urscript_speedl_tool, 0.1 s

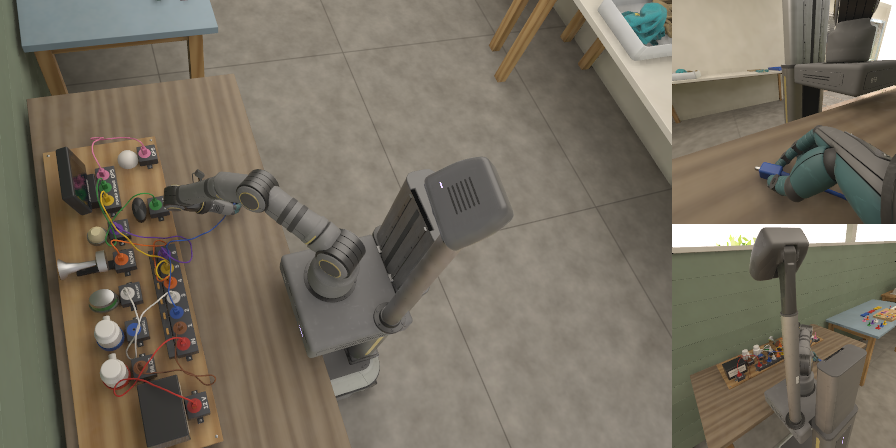R -50 1541 882, 36 68 64, 86 2 -50, 2, tips 13 29 104, 14 51 105, 5 36 59. Base. Camera 1556, 15 87 47, 98 -17 0

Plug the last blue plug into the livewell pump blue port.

speedl(in_tool([0.138, -0.009, -0.148, -0.21, -0.54, 0.30]), a=5)
rq_move(255)
set_thumb([0.000, 0.000, 0.000])
set_index([0.000, 0.000, 0.000])
set_middle([0.000, 0.000, -0.015])
set_base([0.000, 0.000, 0.00])
